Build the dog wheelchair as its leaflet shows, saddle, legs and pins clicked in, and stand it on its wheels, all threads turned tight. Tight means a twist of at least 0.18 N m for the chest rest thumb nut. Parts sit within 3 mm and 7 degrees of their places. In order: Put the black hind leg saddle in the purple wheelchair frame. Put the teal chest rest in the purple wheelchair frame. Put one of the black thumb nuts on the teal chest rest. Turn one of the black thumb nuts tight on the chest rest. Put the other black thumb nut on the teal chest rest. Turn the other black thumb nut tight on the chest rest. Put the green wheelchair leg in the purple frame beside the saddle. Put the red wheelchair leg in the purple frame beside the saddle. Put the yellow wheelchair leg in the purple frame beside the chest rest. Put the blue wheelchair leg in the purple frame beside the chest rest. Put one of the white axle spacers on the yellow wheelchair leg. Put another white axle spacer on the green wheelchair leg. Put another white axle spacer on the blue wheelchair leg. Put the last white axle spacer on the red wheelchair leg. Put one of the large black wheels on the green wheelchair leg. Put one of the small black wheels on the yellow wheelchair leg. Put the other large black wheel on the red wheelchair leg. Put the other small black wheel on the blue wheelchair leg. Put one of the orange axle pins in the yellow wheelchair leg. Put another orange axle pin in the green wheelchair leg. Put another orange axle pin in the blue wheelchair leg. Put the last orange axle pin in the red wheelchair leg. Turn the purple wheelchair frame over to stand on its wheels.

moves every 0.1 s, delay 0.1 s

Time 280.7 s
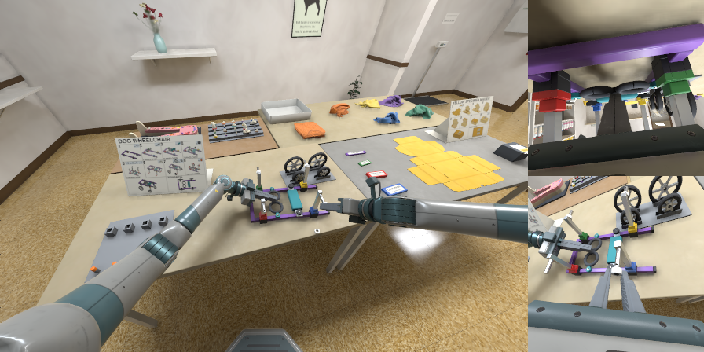C543 R560642358459571557590542512020e659565282 L515668389587548512486500599000e422631303 E500543

R497498515e494498512
R496498525e492498517
R496498530e490497520
R496497526e492498516
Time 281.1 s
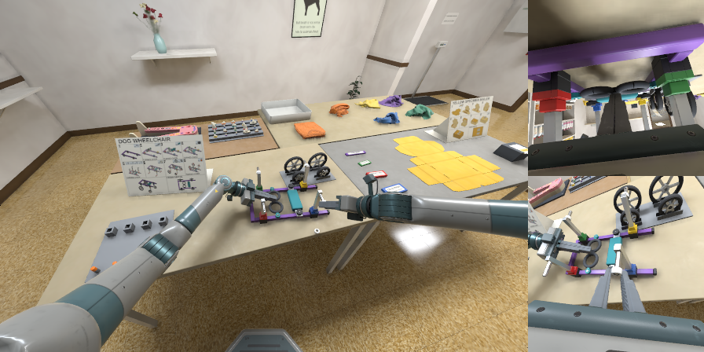C543 R560642362459571557590542512020e657565285 L514668389587548512486500599000e422632303 E500543

R497497518e494498512
R498497510e497500506
Re499502502 L499504499
hold
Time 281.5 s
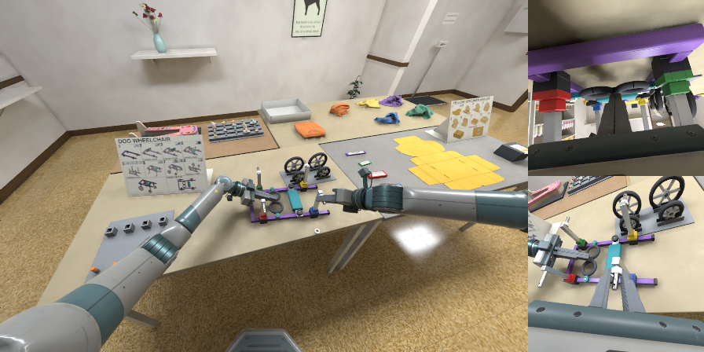C544 R559642368459571557590542512020e655564289 L515668389587548512486500599000e422632302 E500543

hold
hold
hold
R499497500501500500510
hold
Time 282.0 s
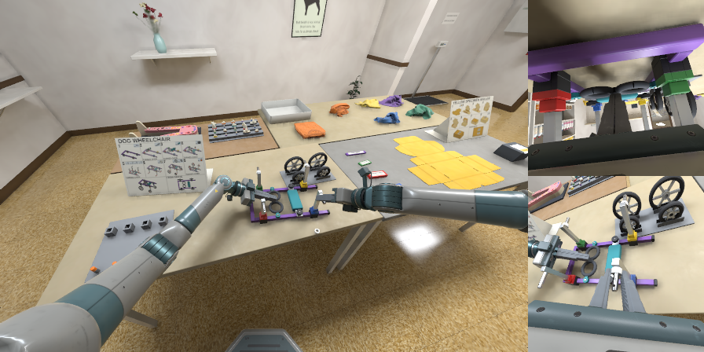C544 R559642369459571557590542512020e655564289 L515668389587548512486500599000e422631303 E500543

hold
R500500499
R500498499
R499491499
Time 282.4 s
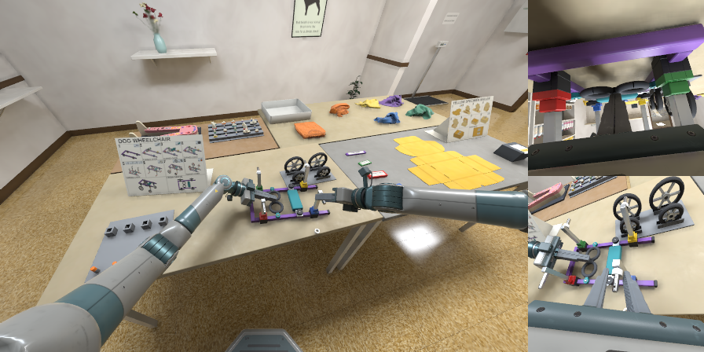C544 R559641369459570558590542513030e655564289 L515668389587548512486500599000e422631303 E500543

R499481499e502489499
R501470496500497499500e504478496
R504465492501493497505
R507470483501485493500
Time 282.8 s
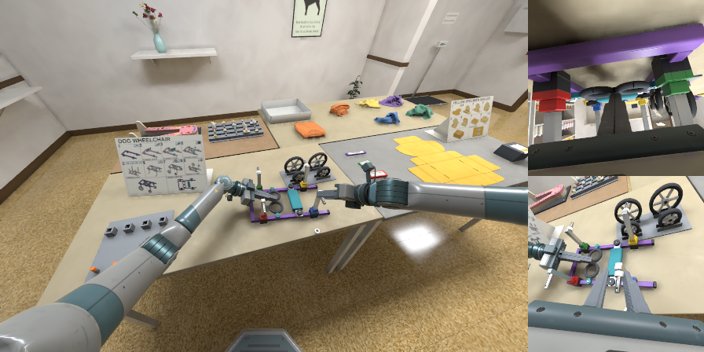C544 R559635368458570558590542514034e656561288 L514668389587548512486500599000e422632303 E500543

R511483476502477490500
R513499474503471488500e507472484
R513511475503469488500e504475490
R509520480504468489500e498478502
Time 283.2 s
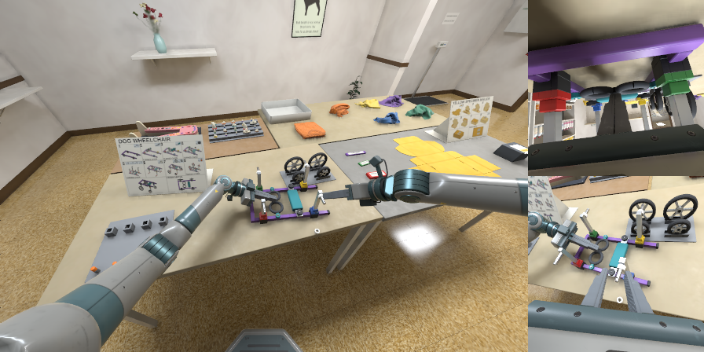C543 R563630361453574548587531539035e659552282 L515668389587548512486500599000e422631303 E500543

R505525485504469490500e495487509
R503529489505469491500e493498514
R501533491505470492500e494512514
R500534492506470493500e496525511
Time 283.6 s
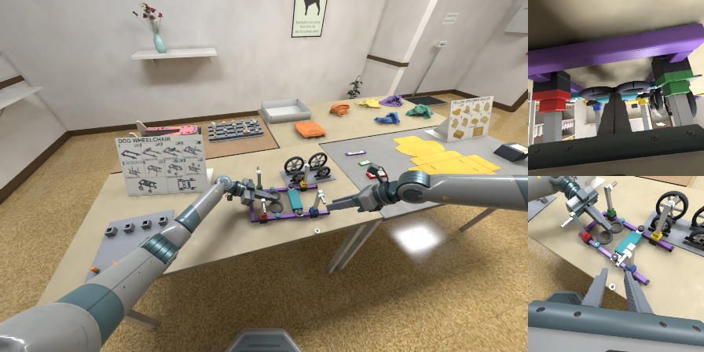C544 R566640356446578532567517572035e658548284 L515668389587548512486500599000e422631303 E500543

R499536492506469494500e496535509 Le502499501
R500538492507466495500e494541510
R499541491507465497500e492539512
R496544492508465498500
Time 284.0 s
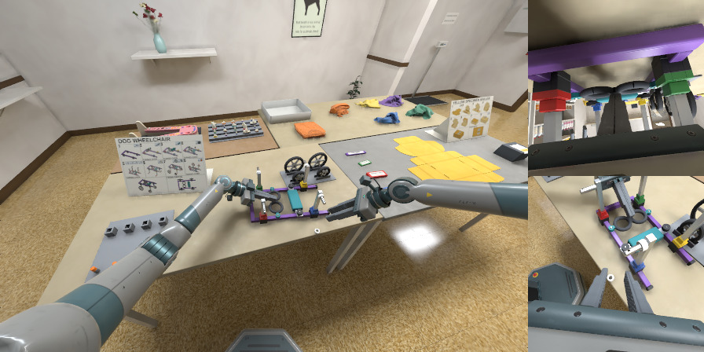C544 R566652354442579518541509591035e657557286 L514668389587548512486500599000e422631303 E500543

R493544493508469499500
R490539495506476500500
R489531496504485500500
R492518498502492500500
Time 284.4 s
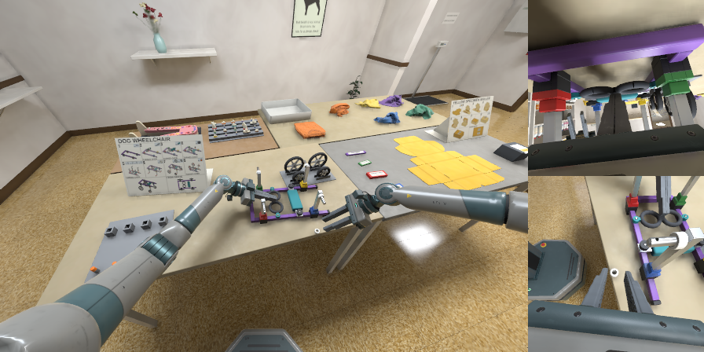C544 R564666351438579504508502600035e653568292 L515668389587548512486500599000e422631302 E500543

R495508499
hold
hold
hold
R492509499501500500500
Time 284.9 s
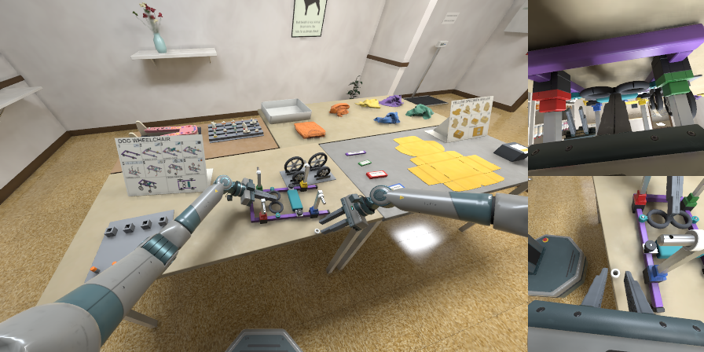C544 R563669351438579502503501600035e650572294 L515668389587548512486500599000e422631303 E500543

R486518500
R483522500
R485518501
R491511500
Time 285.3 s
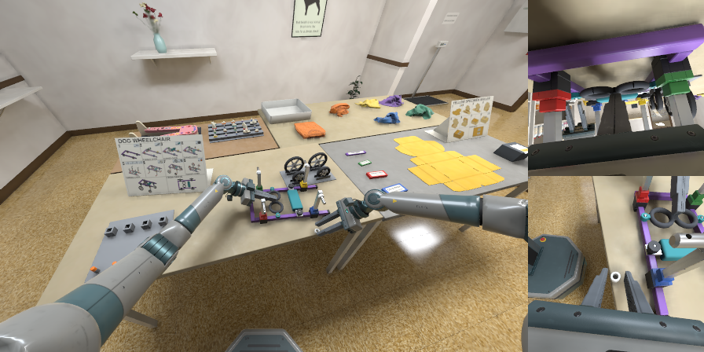C544 R559675351438579502503500600035e648575296 L515668389587548512486500599000e422631303 E500543

hold
hold
hold
R499499499500500499465
hold
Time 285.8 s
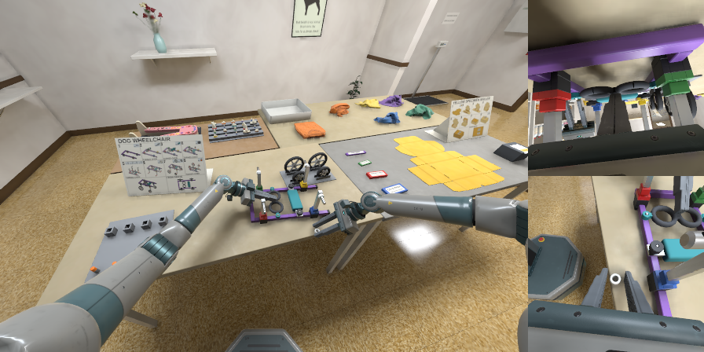C544 R557677351438579502503500600035e647577298 L515668389587548512486500599000e422631303 E500543

hold
hold
R499498499
R499490499
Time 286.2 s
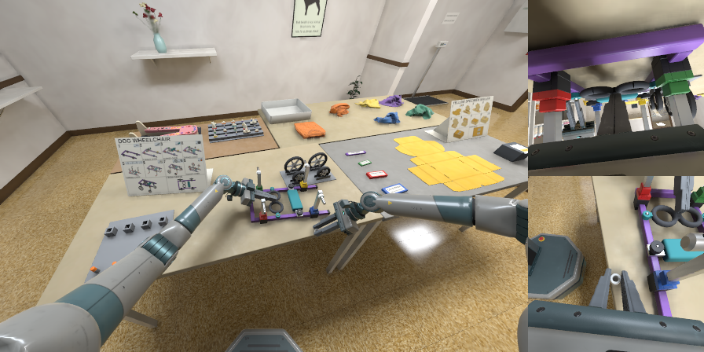C544 R557677351439579502503500600021e647576298 L515668389587548512486500599000e422631303 E500543

R498481499501499500500
R494471500506497499500
R488467499511494497500e505476500
R480469498519489494500e501472506
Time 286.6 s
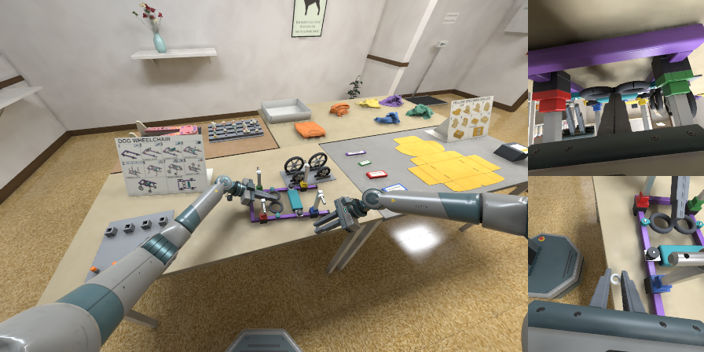C544 R556671351439579504502496600021e648573297 L515668389587548512486500599000e422631303 E500543

R474474497524486492500e496470512
R471479496526484491500e493480513
R470482496525484491500e495495508
R471484496524484490500e496513503
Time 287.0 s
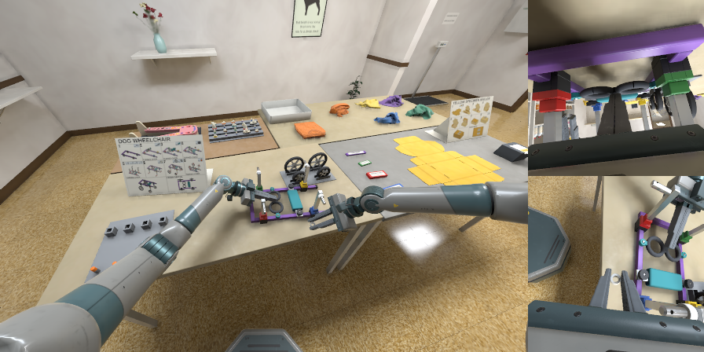C544 R549662350445582517485470594021e648564300 L515668389587548512486500599000e422631303 E500543

R470484497526483487500e493521505
R468481498529481485500e488519511
R465479499531480482500
R464478498530480480500
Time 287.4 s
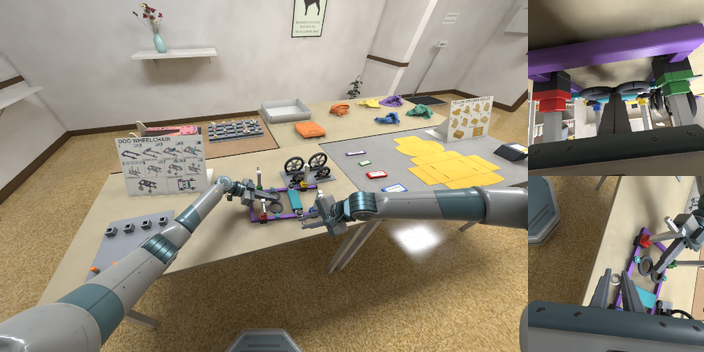C544 R537656349453582533456446572021e644570303 L515668389587548512486500599000e422631303 E500543

R464478498529481478500
R464478498528481477500
R465478497527481475500
R465478496526481474500e438499549
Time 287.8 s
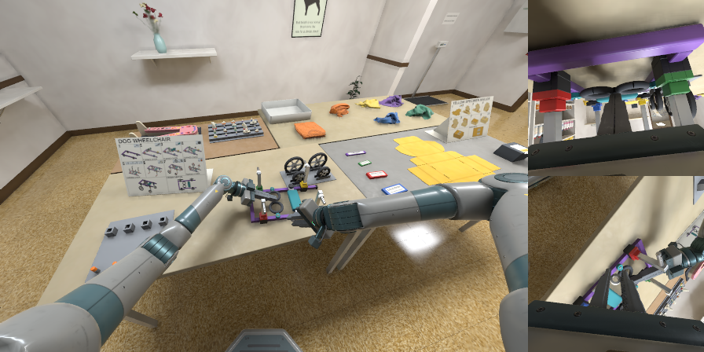C544 R525649348464578551428442538021e631573315 L515668389587548512486500599000e422631303 E500543

R465478496524482472500e427492552
R465478496523483470500e418488552
R465478496522484469500e409485548
R466479495520485468500e405481542
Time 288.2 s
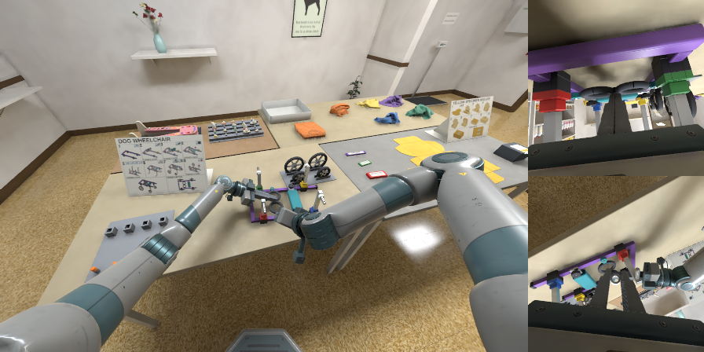C544 R515643346474572564409459510021e613572328 L515668389587548512486500599000e422631303 E500543

R469485496518486470500e405476533
R474494498514489473500
R481508502510492480500
R488519505506496487500
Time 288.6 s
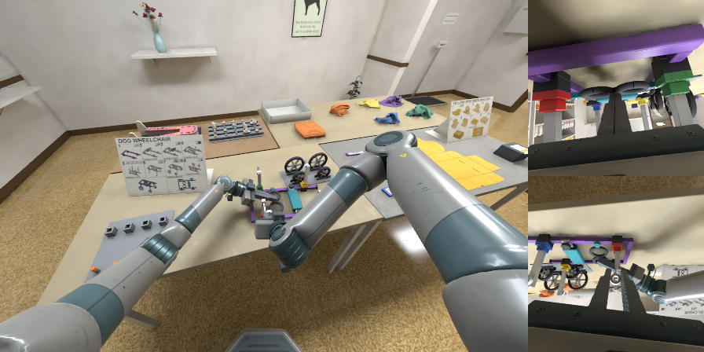C544 R505639345486564576401491489021e581565339 L515668389587548512486500599000e422631302 E500543

R495525506503498493500
R498524505
R500516503
hold
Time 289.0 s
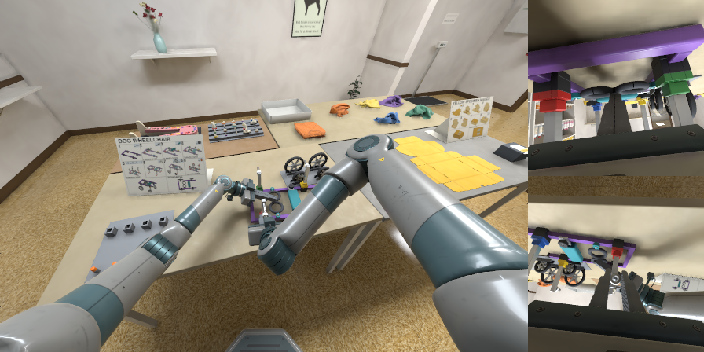C544 R503646347490562578401500486021e571568340 L515668389587548512486500599000e422631302 E500543

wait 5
R501499499
hold
hold
R501500500
R502500501
R502500501500499500500
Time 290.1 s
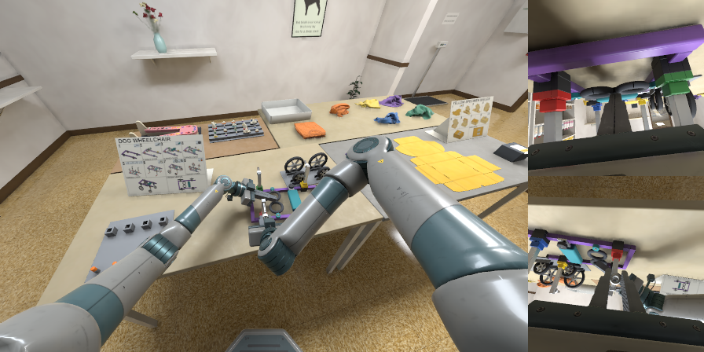C544 R503647347489562578401500486021e571569340 L515668389587548512486500599000e422631302 E500543

R502500503
R501500504
R500500507
R500499508
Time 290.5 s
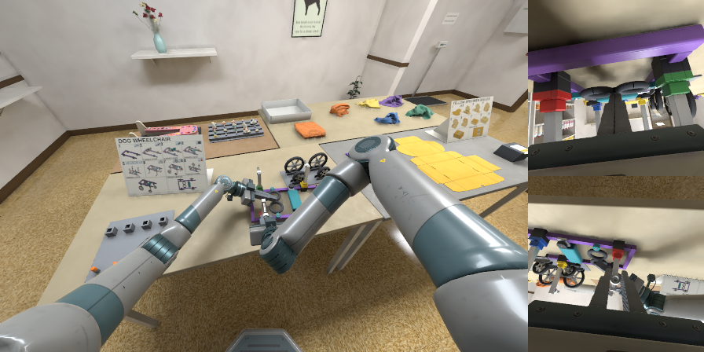C544 R503648348489562578401500486021e572569340 L515668389587548512486500599000e422631302 E500543

R500499507
hold
hold
hold
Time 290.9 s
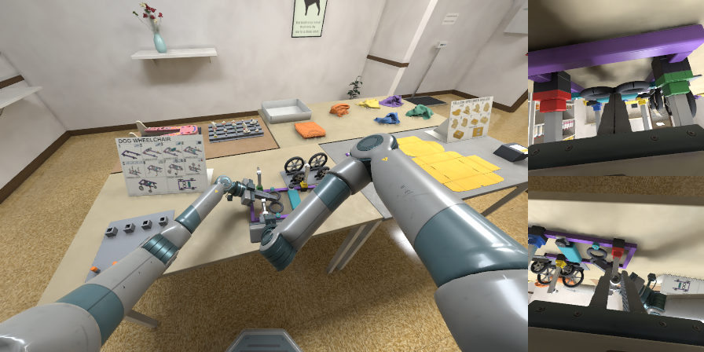C543 R503647350488562578401500485021e573568340 L515668389587548512486500599000e422632303 E500543

hold
hold
R500500506
R499500513
R498500523
